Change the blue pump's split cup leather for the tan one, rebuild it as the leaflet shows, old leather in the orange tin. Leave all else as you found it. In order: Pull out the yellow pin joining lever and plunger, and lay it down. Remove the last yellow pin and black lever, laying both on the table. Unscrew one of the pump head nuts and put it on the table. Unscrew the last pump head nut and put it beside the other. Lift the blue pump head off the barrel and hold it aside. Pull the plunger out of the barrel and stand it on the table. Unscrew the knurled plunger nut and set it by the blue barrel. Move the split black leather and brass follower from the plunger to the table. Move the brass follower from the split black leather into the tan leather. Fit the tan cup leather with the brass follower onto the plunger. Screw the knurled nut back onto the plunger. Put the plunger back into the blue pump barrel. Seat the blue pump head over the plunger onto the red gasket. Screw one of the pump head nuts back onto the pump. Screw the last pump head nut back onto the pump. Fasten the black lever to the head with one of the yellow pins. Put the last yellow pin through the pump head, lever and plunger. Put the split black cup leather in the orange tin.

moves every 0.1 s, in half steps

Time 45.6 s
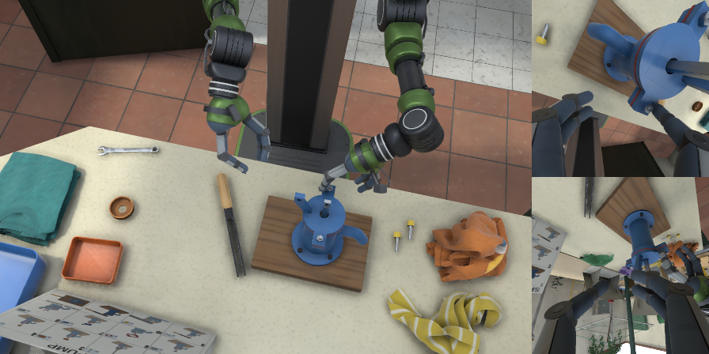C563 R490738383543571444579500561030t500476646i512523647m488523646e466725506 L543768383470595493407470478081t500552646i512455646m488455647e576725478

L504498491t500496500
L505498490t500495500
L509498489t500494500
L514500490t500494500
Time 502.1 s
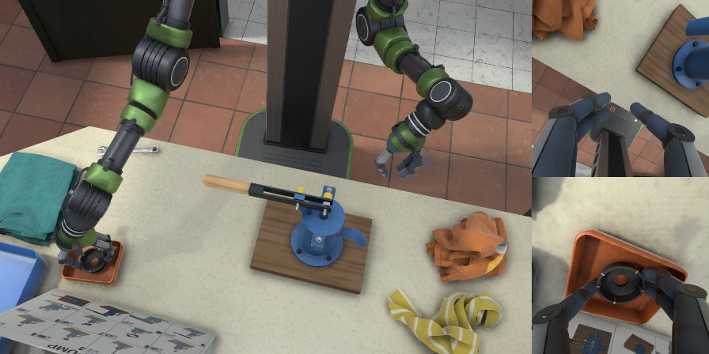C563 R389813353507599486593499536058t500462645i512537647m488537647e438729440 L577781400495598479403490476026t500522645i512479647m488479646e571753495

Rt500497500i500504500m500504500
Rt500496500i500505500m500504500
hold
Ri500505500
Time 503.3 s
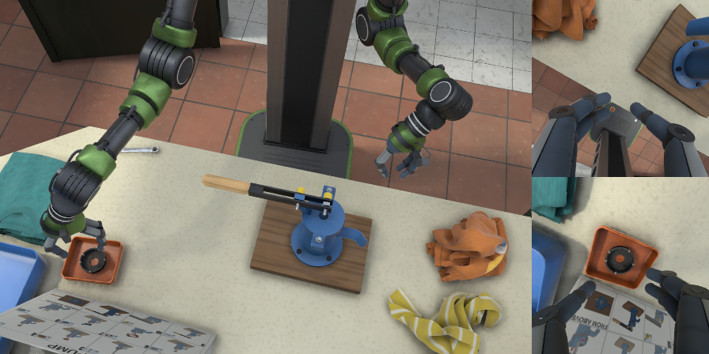C563 R388790353506599486593499536068t500457645i512543647m488542647e441734445 L577781400495598479403490476026t500522645i512479647m488479646e571753495

R505360509
R511374522
R519392538
R530414560
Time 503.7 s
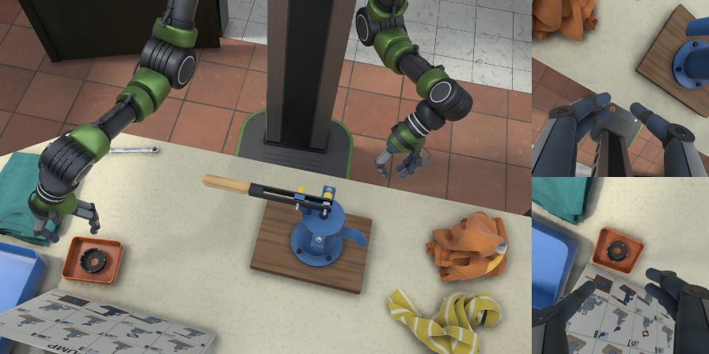C563 R390771357506599486593499536068t500457645i512543647m488542647e441734446 L577781400495598479403490476026t500522645i512479647m488479646e571753495

R539434578
R549458598
R558476612
R562490621
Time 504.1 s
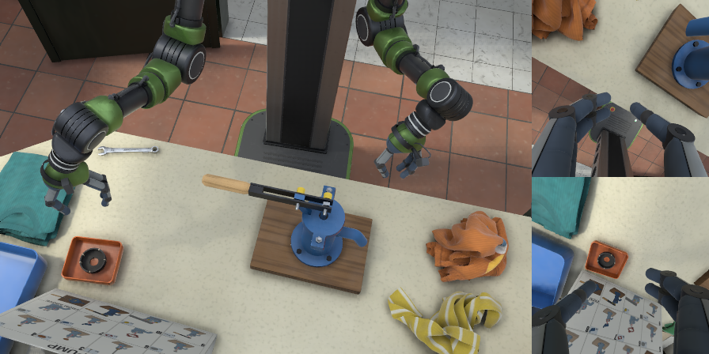C563 R397764371506599486593499536068t500457645i512543647m488542647e446741455 L577781400495598479403490476026t500522645i512479647m488479646e571753495

R562496621
R553500605
R543500583
R528500552
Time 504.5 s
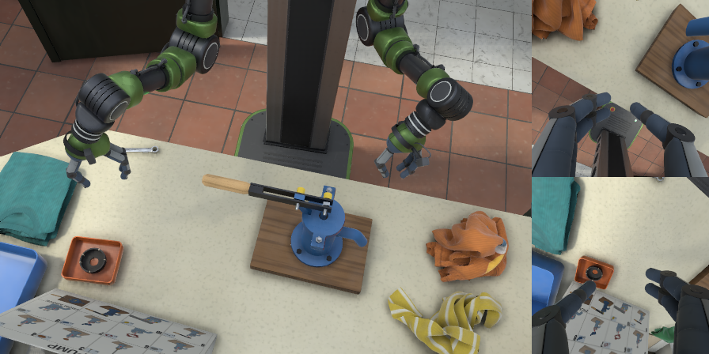C563 R405763387506599486593499536068t500457645i512543647m488542647e453749468 L577781400495598479403490476026t500522645i512479647m488479646e571753495

R514500527
hold
hold
hold
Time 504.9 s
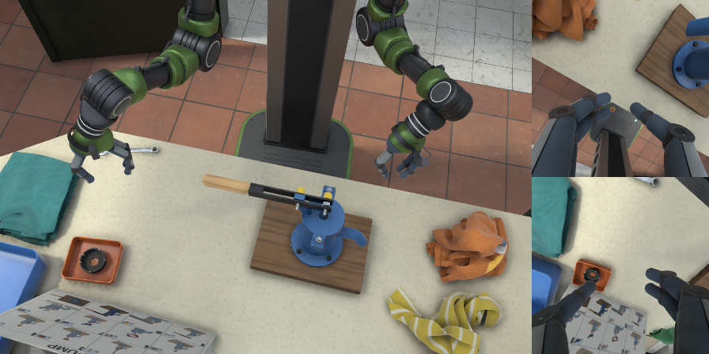C563 R406764389507599486593499536068t500457645i512543647m488542647e454750471 L577781400495598479403490476026t500522645i512479647m488479646e571753494

hold
hold
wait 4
L482488497t500497500i500504500m500503500
L459474489t500498499i500503499m500501499
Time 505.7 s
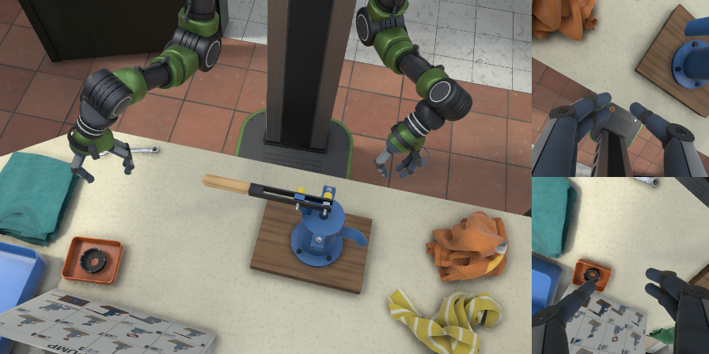C563 R406764389507599486593499536068t500457645i512543647m488542647e454750471 L576781400495598479403490476024t500521645i512480647m488480646e571753495

L429454479t500494498i500506498m500504499
L404438470t500499500i500501500m500500501
L388428464t500497499i500503499m500503499
L379422462t500500502i500500501m500501501
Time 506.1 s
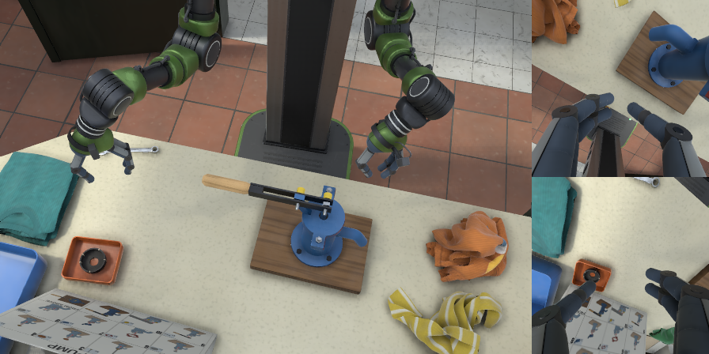C563 R406764389507599486593499536068t500457645i512543647m488542647e454750471 L561772395496598479403491476018t500518644i512483646m488482646e575754490

L376422461t500499500i500502500m500502500
L374420461t500495498i500505499m500505499
L377422463t500499500i500501500m500501500
L381424462t500501501i500499500
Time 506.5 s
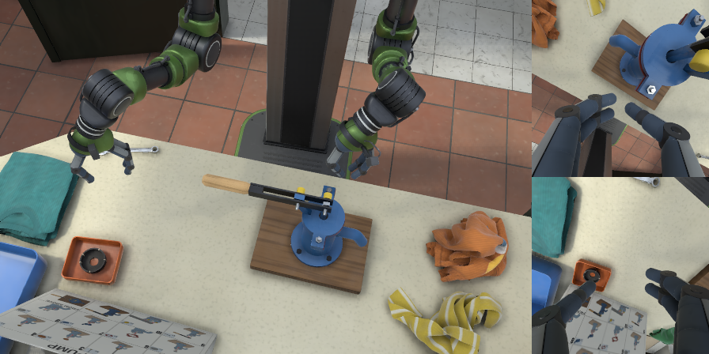C563 R406764389507599486593499536068t500457645i512543647m488542647e454750471 L542760388496598479403491476013t500515644i512486646m488485646e576755476

L399438461i500497501
L421452456
L446470451
L465482445
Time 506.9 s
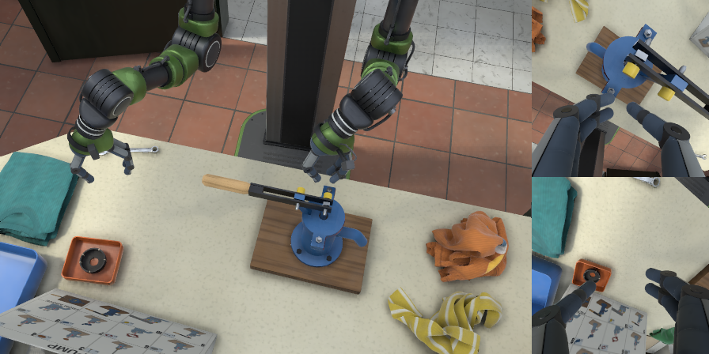C563 R406764389507599486593499536068t500457645i512543647m488542647e454750471 L529753381496598480403491476016t500517645i512484647m488484646e571753462

L480492452
L489496462
L494498473
L496498480
